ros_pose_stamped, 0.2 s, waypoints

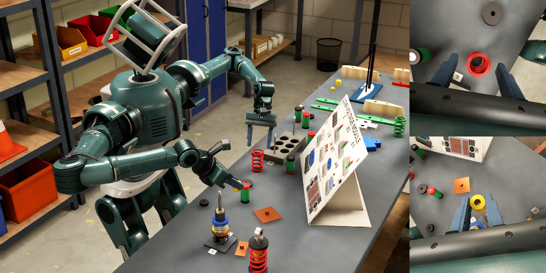R 465 -140 236, 39 62 -68, 85 -53 0, 24. L 320 289 115, 8 -34 -94, -97 -25 0, 64. Base. Camera 1084 -1223 1067, -49 73 -48, 84 54 -3
right_pose: {position: {x: 0.4651, y: -0.1401, z: 0.2365}, orientation: {x: -0.802, y: -0.446, z: -0.348, w: 0.192}}
right_gripper: {position: 0.0238}
left_pose: {position: {x: 0.3198, y: 0.2885, z: 0.1154}, orientation: {x: 0.777, y: -0.604, z: 0.140, w: 0.110}}
left_gripper: {position: 0.0636}
base: {forward: 0.0000, left: 0.0000, turn_left: 0.000}

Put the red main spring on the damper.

right_pose: {position: {x: 0.4406, y: -0.1497, z: 0.2385}, orientation: {x: -0.796, y: -0.456, z: -0.346, w: 0.197}}
right_gripper: {position: 0.0200}
left_pose: {position: {x: 0.3199, y: 0.2885, z: 0.1154}, orientation: {x: 0.777, y: -0.604, z: 0.140, w: 0.110}}
base: {forward: -0.0001, left: 0.0001, turn_left: 0.000}
